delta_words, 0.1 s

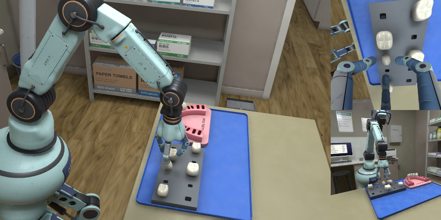R 53 807 850, 1 100 1, 72 0 -70, 47, tips 0 -32 146, 27 16 146, -27 16 146. Base. Camera 905, 3 59 81, 100 -5 0

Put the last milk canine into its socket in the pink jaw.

R left 1 down 8 near 6 cw 1 open 1t500500500i500500500m500500500 B500500500
